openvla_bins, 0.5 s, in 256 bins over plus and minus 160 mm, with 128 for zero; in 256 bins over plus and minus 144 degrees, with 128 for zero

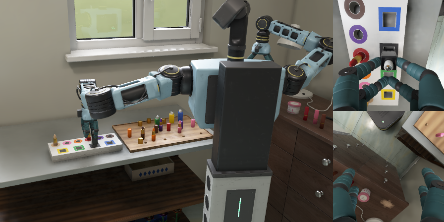R 446 -200 1732, -3 93 36, -88 -20 44, 112, tips 19 -66 131, 19 66 131, -19 66 131, -19 -66 131. L -338 105 1584, -3 93 36, 42 34 -84, 19, tips 19 18 130, 19 -18 130, -19 -5 127, -19 5 126. Base. Camera 1552, 3 -93 -36

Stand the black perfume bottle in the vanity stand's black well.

128 128 128 128 128 128 255 128 128 128 128 128 128 128 128 128 128 128 128 129 134 131 128 128 128 10 128 128 128 128 128 128 128 128 128 128 128 128 128 128 128
